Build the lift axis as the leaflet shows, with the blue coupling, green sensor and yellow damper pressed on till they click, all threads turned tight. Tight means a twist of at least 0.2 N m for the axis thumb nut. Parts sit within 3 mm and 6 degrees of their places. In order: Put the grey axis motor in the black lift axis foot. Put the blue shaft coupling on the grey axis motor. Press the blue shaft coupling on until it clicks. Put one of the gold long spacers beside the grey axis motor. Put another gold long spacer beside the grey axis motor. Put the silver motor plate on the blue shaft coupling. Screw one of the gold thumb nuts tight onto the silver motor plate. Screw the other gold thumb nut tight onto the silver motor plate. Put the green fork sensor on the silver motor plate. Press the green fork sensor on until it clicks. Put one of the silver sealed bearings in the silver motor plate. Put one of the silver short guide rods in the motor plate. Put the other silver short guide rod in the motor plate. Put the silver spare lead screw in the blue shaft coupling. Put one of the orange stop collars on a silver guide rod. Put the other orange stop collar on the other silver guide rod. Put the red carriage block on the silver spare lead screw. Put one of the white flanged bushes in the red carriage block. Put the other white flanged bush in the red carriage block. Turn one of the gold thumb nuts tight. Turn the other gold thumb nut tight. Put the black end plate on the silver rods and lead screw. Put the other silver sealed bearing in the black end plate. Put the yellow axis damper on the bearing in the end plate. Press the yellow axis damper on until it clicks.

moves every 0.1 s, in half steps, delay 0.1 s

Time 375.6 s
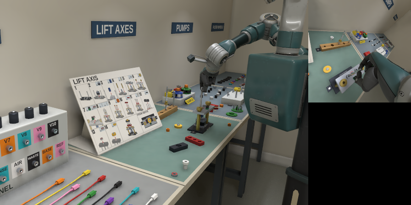C516 R561581592497600507498493600000t518536606i519554608m507544563r490543556l478542551e630504601

Rt500499500i500501500
Rt500499500i500502500
Rt500498500i500502500
R501498496t500497500i500502499
Rt500494501i499507500m500500502r500499501l500499501
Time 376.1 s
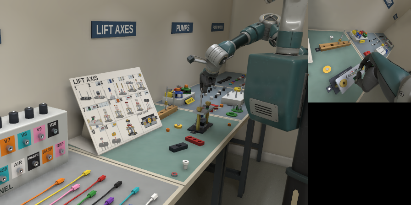C516 R561581592497600507499493600001t518534606i519556608m507544563r490543556l478542551e629505602

Rt500494500i499509500m500499506r500499502l501498503
Rt500497500i499508500m500498507r500498506l500498505
Ri499504500m500499507r500499504
Rm500500505r500497504
Rm500501504r500499505l501500502
